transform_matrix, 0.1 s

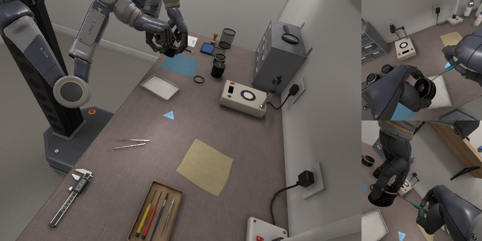R 494 7 222, 46 -3 -89, 85 30 43, 0, tips 17 36 107, 19 54 108, 7 46 63, -10 43 56, -22 42 51. L 476 108 187, -23 -35 -91, -97 1 24, 55, tips 16 -14 125, 24 -83 125, 6 -84 125, -10 -43 55, -22 -42 51. Camera 685 -605 596, -8 65 -75, 94 30 16
right matrix: -0.253 0.853 0.456 0.494 0.954 0.298 -0.028 0.007 -0.160 0.428 -0.889 0.222; gripper: 0.000; thumb: 0.017 0.036 0.107; index: 0.019 0.054 0.108; middle: 0.007 0.046 0.063; ring: -0.010 0.043 0.056; little: -0.022 0.042 0.051
left matrix: 0.079 -0.970 -0.230 0.476 -0.936 0.007 -0.351 0.108 0.342 0.243 -0.908 0.187; gripper: 0.055; thumb: 0.016 -0.014 0.125; index: 0.024 -0.083 0.125; middle: 0.006 -0.084 0.125; ring: -0.010 -0.043 0.055; little: -0.022 -0.042 0.051

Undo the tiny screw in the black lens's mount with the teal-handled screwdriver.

right matrix: -0.253 0.853 0.456 0.495 0.954 0.298 -0.028 0.008 -0.160 0.428 -0.889 0.220; gripper: 0.001; thumb: 0.018 0.044 0.103; index: 0.021 0.046 0.103
left matrix: 0.079 -0.970 -0.230 0.475 -0.936 0.007 -0.351 0.108 0.342 0.243 -0.907 0.187; gripper: 0.040; thumb: 0.020 -0.056 0.112; index: 0.022 -0.061 0.121; middle: 0.006 -0.062 0.120; ring: -0.010 -0.044 0.055; little: -0.021 -0.042 0.051
